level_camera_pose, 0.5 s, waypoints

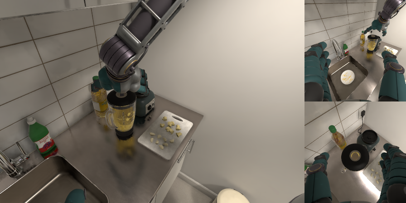R -125 422 625, -14 73 67, 98 0 20, 202, tips 0 -118 232, 37 116 235, 0 115 235, -37 116 234. L -229 300 71, -25 25 94, 97 6 24, 202, tips 0 120 232, 37 -117 234, 0 -117 234, -37 -117 234. Camera 740, 3 63 78, 100 -5 0
R469605406486573567598500520202t500500500i500500500m500500500r500500500 L443575268475525594597506524202t500500500i500500500m500500500r500500500

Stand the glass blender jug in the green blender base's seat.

R468624407486573567598500520168t500517500i500477500m500477500r500477500
